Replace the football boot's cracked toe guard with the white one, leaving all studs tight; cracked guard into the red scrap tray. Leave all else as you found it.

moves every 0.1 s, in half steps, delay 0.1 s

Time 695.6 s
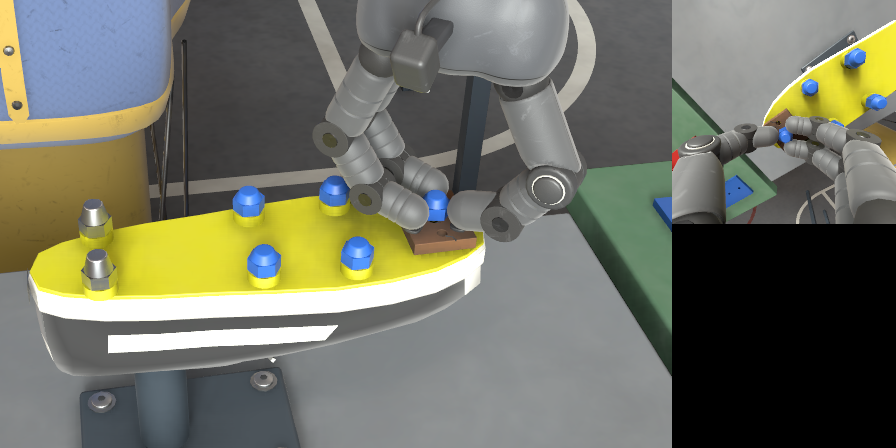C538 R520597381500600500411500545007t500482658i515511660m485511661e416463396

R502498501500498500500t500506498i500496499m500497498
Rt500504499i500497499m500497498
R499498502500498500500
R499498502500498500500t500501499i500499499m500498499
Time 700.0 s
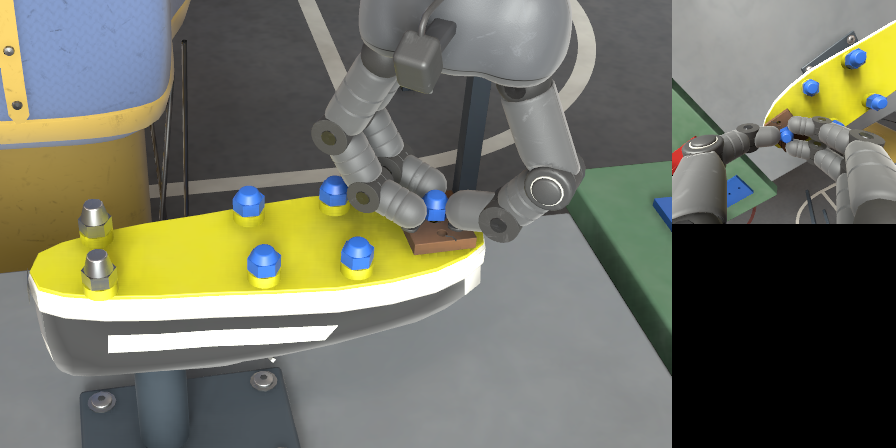C538 R521597381500600500411500545006t500484659i515513660m485513661e417464396

Rt500499500i500499500m500498499
Rt500502499i500499499m500498498
R500498503500498500500t500505498i500498498m500497498
R500498503500496500500t500505497i500497498m500496497
R499498502t500503498i500498499m500497498
Rt500501500i500499500m500499500
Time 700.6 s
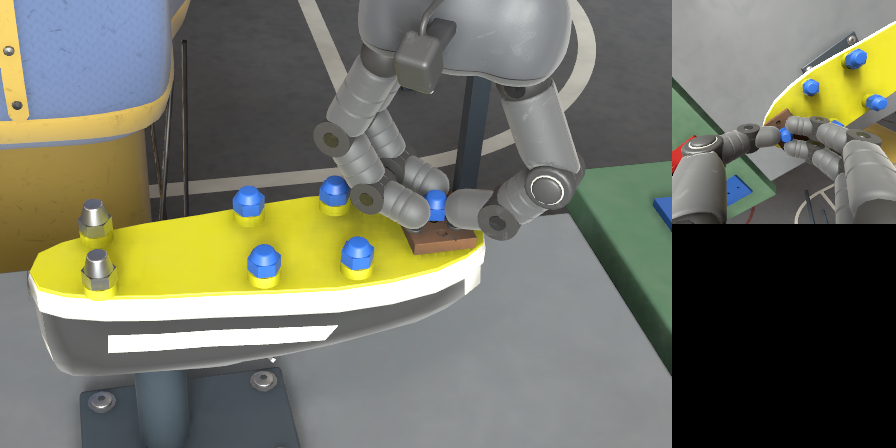C538 R521597381500600500410500544004t500485658i515511660m485511661e417463396

Rt500498500i500501500m500501500
Rt500497500i500503500m500503500
Rt500496500i500504500m500504500
Rt500495500i500505500m500505500
Ri500507500m500509500
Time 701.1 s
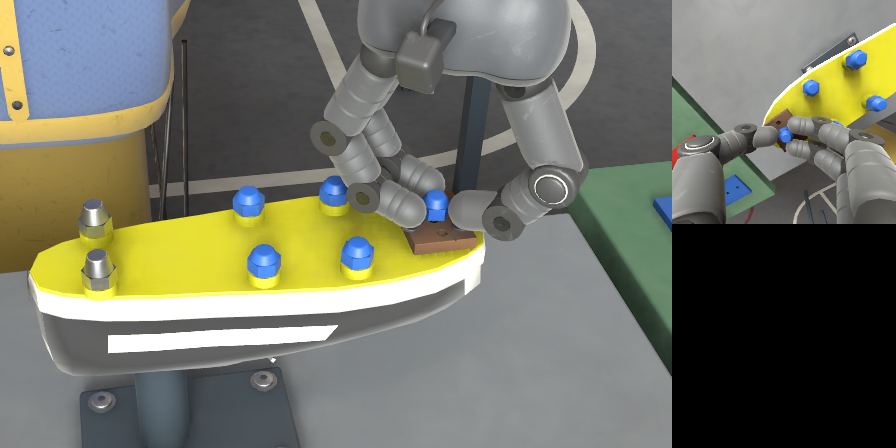C538 R520597381500600500410500544011t500481658i515514660m485514661e417463396

Rm500507500
Rm500504500
R500498503
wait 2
Rm500499499
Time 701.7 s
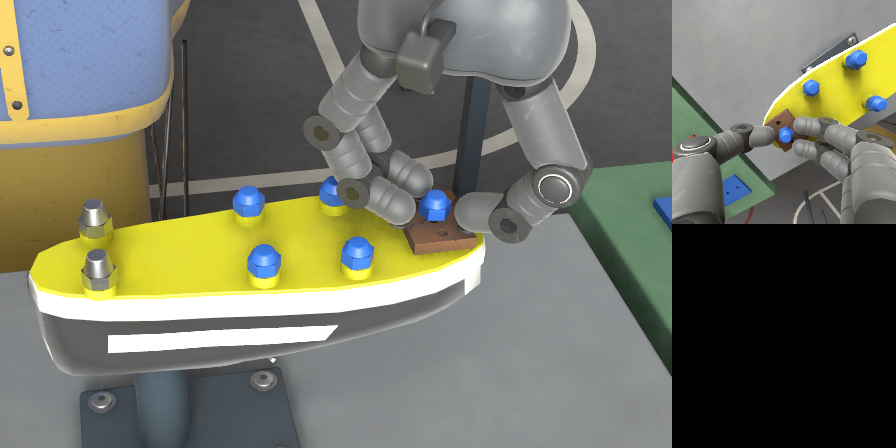C538 R520597381500600500410500544020t500478658i515520660m485521661e417463396

R502498501500502500500t500505500i500496500m500495499
R502498501500504500500t500506500i500495500m500494500
R500498503i500495500m500495500
Rt500503500i500495500m500495500
Rt500503500i500495500m500495500
